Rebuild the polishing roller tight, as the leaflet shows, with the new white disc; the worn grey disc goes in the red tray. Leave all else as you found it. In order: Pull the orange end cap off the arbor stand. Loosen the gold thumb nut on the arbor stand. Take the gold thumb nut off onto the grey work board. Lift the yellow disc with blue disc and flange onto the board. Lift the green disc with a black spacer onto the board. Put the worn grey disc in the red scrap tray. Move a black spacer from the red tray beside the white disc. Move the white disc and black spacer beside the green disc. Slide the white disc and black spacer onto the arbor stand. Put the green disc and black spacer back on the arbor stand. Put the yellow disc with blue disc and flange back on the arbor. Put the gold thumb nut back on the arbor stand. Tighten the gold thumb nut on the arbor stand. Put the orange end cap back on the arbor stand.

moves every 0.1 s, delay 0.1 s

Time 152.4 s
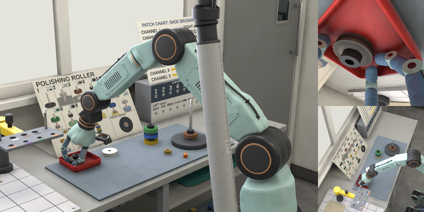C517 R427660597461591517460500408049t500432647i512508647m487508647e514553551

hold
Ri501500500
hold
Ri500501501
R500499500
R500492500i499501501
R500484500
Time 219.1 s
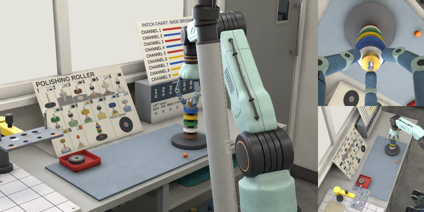C517 R532622652500600499450500413034t500475646i522512647m478512647e551544569

R500500500500467501500
R500500500500489500500
hold
hold
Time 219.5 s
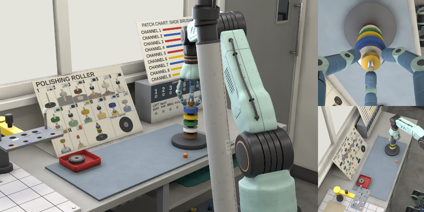C517 R532622652500600499489499401034t500475646i522512647m478512647e551544569

Rt500505500i495497500m505498500
R500500500500502500500
R500500500500506500500t500505500i495498500m504498500
R500500500500512500500t500502499i496498498m504498498
R500500500500530500500t500505498i492496496m507496497
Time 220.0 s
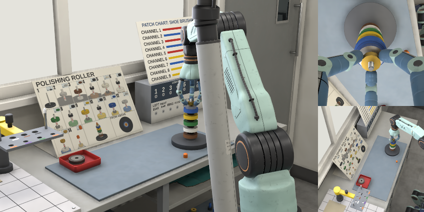C517 R532622652500600499484499401026t500479647i519510647m482511647e551544569

R500500500500548499500t500508496i489494494m510494495
R500500500500555499500t500509496i489494494m509493495
R500500500501556499500t500509496i488494494m510492494
R500500499501558499500t500510496i486494494m511492494
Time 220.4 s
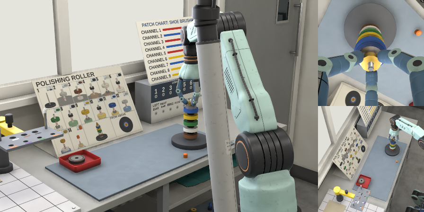C517 R532622652500600499430500428022t500480646i517509646m485510646e551544569

R500499499500557500500
R500499500500557500500
R500500500500558499500t500511495
R500500499500558499500
